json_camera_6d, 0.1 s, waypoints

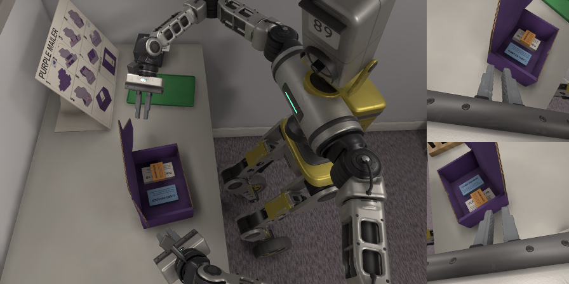R -224 -85 919, -14 99 10, -99 -14 0, 15. L -119 232 724, -53 -19 82, 78 -49 39, 14. Base. Camera 892, 8 -54 -84
{"right": {"position": [-0.224, -0.085, 0.919], "rotation": [-0.012, 0.100, -0.995, -0.991, -0.137, -0.002], "gripper": 0.015}, "left": {"position": [-0.119, 0.232, 0.724], "rotation": [-0.331, -0.848, -0.413, 0.779, -0.493, 0.388], "gripper": 0.014}, "base": [0.000, 0.000, 0.000]}

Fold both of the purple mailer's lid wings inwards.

{"right": {"position": [-0.230, -0.086, 0.919], "rotation": [-0.075, 0.114, -0.991, -0.976, -0.214, 0.049], "gripper": 0.009}, "left": {"position": [-0.123, 0.235, 0.722], "rotation": [-0.388, -0.820, -0.421, 0.717, -0.556, 0.421], "gripper": 0.008}, "base": [0.000, 0.000, 0.000]}
